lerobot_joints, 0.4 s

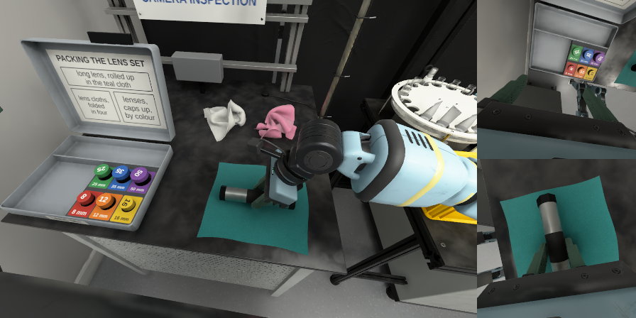R joints 104 29 -84 110 81 -68 -10, 452 -3 30, 1 42 -91, 100 -1 0, 35. L joints 23 109 27 104 114 -103 22, 400 474 283, 0 0 -100, 0 -100 0, 110. Torso joints 361. Base. Head 8 50. Camera 206 11 458, 64 9 -77, 14 -99 0
{"right_j1.pos": 104.4, "right_j2.pos": 28.9, "right_j3.pos": -84.2, "right_j4.pos": 109.6, "right_j5.pos": 80.6, "right_j6.pos": -68.3, "right_j7.pos": -10.3, "right_grip.pos": 32, "left_j1.pos": 23.1, "left_j2.pos": 109.5, "left_j3.pos": 26.8, "left_j4.pos": 103.9, "left_j5.pos": 113.9, "left_j6.pos": -102.7, "left_j7.pos": 22.5, "left_grip.pos": 100, "t1.pos": 361.3, "forward.pos": 0.0, "left.pos": 0.0, "turn_left.pos": 0.0, "pan.pos": 8.0, "tilt.pos": 49.9}

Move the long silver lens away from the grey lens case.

{"right_j1.pos": 104.2, "right_j2.pos": 28.9, "right_j3.pos": -84.3, "right_j4.pos": 109.5, "right_j5.pos": 80.3, "right_j6.pos": -68.1, "right_j7.pos": -10.5, "right_grip.pos": 26, "left_j1.pos": 23.1, "left_j2.pos": 109.4, "left_j3.pos": 26.7, "left_j4.pos": 103.9, "left_j5.pos": 113.8, "left_j6.pos": -102.7, "left_j7.pos": 22.5, "left_grip.pos": 100, "t1.pos": 361.4, "forward.pos": 0.0, "left.pos": 0.2, "turn_left.pos": 0.0, "pan.pos": 8.0, "tilt.pos": 49.9}
